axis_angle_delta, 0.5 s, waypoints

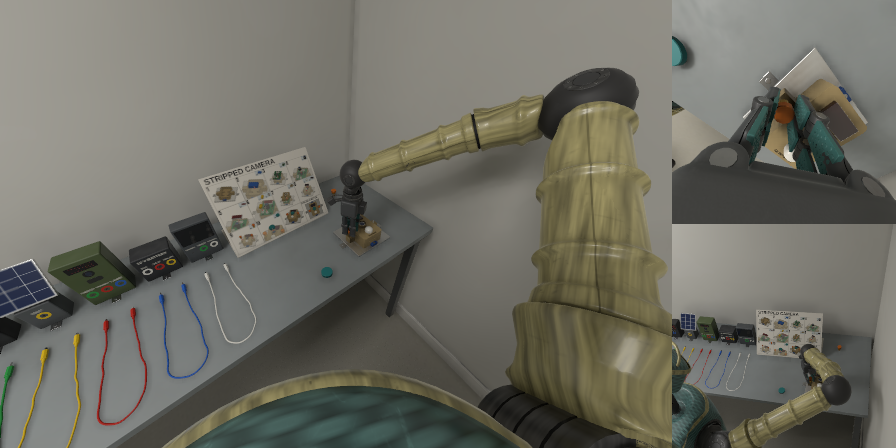R 717 -222 73, 0 0 -100, 80 -60 0, 22. Base. Head -14 42. Camera 132 -21 652, 72 -18 -67, -24 -97 0

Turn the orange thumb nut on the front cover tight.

position: -0.1 0.0 0.0; rotation: 0.01 0.01 -1.00 59.0; gripper: 1.4
base: 0.0 0.0 0.0
